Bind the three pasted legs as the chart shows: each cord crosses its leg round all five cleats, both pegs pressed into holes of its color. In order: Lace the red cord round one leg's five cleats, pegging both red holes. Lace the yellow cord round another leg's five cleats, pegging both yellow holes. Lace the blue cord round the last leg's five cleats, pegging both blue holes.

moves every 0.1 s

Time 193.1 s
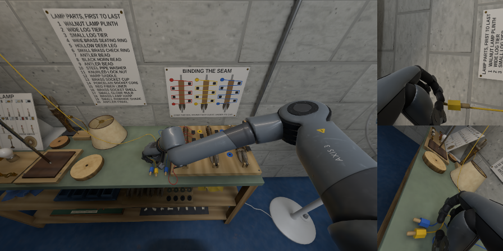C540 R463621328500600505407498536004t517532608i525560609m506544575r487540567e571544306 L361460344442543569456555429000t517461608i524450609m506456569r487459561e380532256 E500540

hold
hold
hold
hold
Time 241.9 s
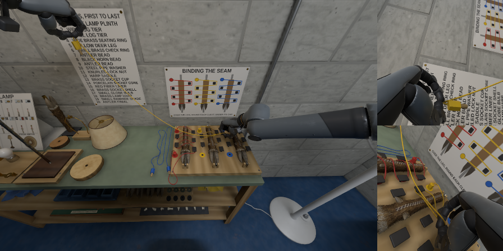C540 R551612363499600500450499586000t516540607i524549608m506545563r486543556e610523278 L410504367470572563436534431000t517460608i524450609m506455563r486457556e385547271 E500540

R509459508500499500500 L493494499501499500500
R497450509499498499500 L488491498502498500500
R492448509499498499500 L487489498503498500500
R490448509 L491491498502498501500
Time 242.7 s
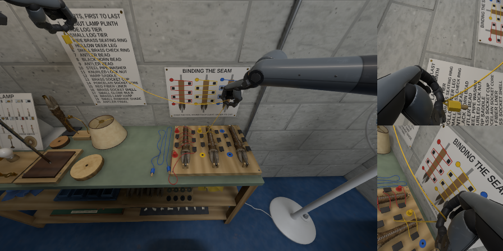C540 R547572371500600501446499584000t516540607i524549608m506545563r486543556e607511274 L406500366468570564438536430000t517460608i524450609m506455563r486457556e385546271 E500540

R495471505 L502501500500501499500
R498485503 L501501500
hold
R500500500 L501500500
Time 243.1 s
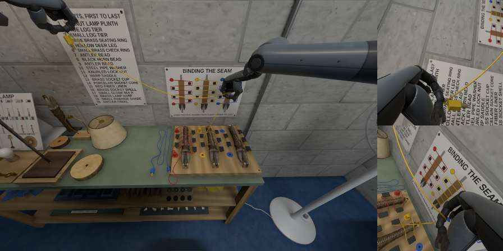C540 R546564373500600500446500584000t516540607i524549608m506545563r486543556e605509275 L406501366469570564438536430000t517460608i524450609m506455563r486457556e385546271 E500540

hold
hold
L499500499
hold
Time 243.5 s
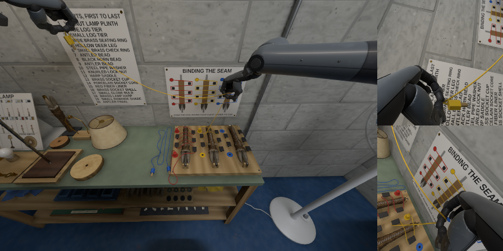C540 R546564373500600500446500584000t516540607i524549608m506545563r486543556e605509275 L406501366469570564438536430000t517460608i524450609m506455563r486457556e385546271 E500540

hold
R500499500
hold
hold
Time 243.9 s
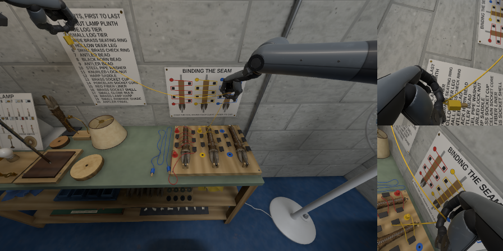C540 R546564373500600500446500584000t516540607i524549608m506545563r486543556e605509275 L406501366469570564438536430000t517460608i524450609m506455563r486457556e385546271 E500540

hold
hold
hold
hold
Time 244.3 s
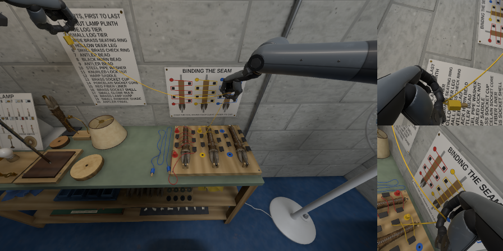C540 R546564373500600500446500584000t516540607i524549608m506545563r486543556e605509275 L406501366469570564438536430000t517460608i524450609m506455563r486457556e385546271 E500540

R500505500 L509508501498501500500
R500511500 L518516502496503500500
R500514501500499500500 L522519502495504499500
R500515501 L522519502495504499500
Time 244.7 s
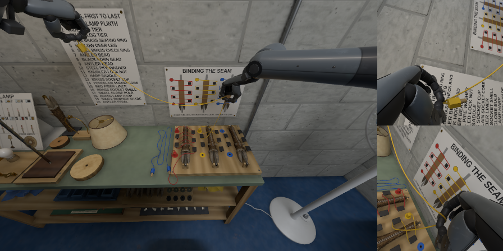C540 R546568373500600500445500584000t516540607i524549608m506545563r486543556e605510275 L413507367472574561435533431000t517460608i524450609m506455563r486457556e385548272 E500540

R500527501 L521518501495504499500
R500539500e500508506 L519517500495504499500
R501542497500499500500e501507504 L517516500496503499500
R502536494e504507501 L517515499496503499500
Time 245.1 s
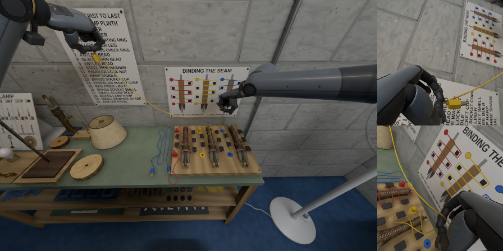C540 R546584372500600500444500583000t516540607i524549608m506545563r486543556e605513277 L422515367476578558432529432000t517460608i524450609m506455563r486457556e386550273 E500540

R504532487501499500500e507507497 L516513498496503499500
R505529481e509505493 L515512498497503499500
R504527479500499500500 L513511498497503500500
R502526478 L511510498497502500500
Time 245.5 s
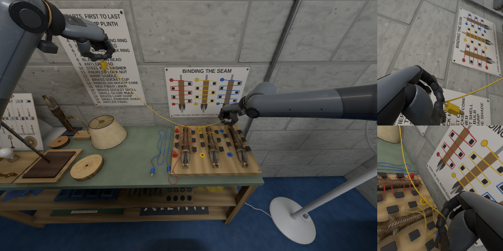C540 R547597364500600500443500582000t516540607i524549608m506545563r486543556e608516275 L428520366479581555430526434000t517460608i524450609m506455563r486457556e387552274 E500540

R501527478500499500500 L509508499498502499500
R498527479 L506506499498501499500
R492526481 L501501499499500500500
R486525484500499500500 L497497500501500500500
